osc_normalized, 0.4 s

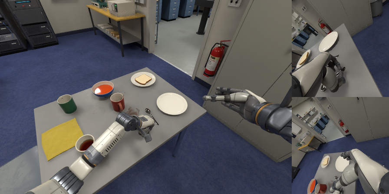R 468 -155 341, 49 80 -34, 75 -59 -30, 96, tips 15 -12 123, 21 106 124, 4 106 125, -13 107 122, -28 104 102. L 478 66 22, 1 -1 -100, -83 56 -2, 0, tips 18 -34 106, 19 -53 107, 7 -45 63, -10 -42 56, -22 -42 51. Camera 121 14 626, 71 12 -69, 17 -99 0

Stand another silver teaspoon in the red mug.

[0.000, 0.000, 0.000, 0.000, 0.000, 0.000, -1.00, 0.000, 0.000, 0.000, 0.000, 0.000, 0.000, 0.000, 0.000, 0.000, 0.000, 0.000, 0.000, 0.000, 0.000, 0.000, 0.096, 0.087, 0.323, -0.228, 0.151, 0.276, 0.99, -0.001, 0.013, 0.012, 0.001, -0.007, 0.012, 0.000, -0.002, 0.010, 0.002, -0.004, 0.009, -0.002, 0.003, 0.010]
